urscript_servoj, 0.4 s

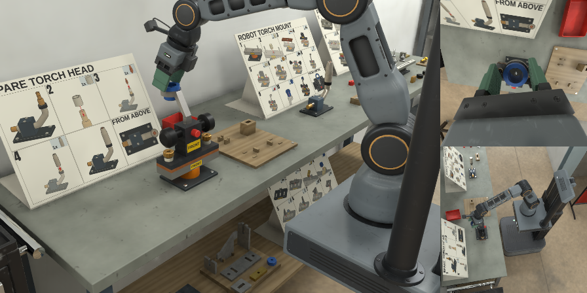R joints -19 18 88 -1 50 2, 574 171 251, 39 12 -91, 29 -96 0, 53. Torso joints 482. Base. Camera -271 879 616, 61 -65 -45, -73 -69 1
servoj([-0.3234, 0.3185, 1.5332, -0.0096, 0.8730, 0.0292])
rq_move(112)
set_torso([0.482])
set_base([0.000, 0.000, 0.0000])

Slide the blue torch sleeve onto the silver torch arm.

servoj([-0.3235, 0.3118, 1.5290, -0.0081, 0.8839, 0.0294])
rq_move(93)
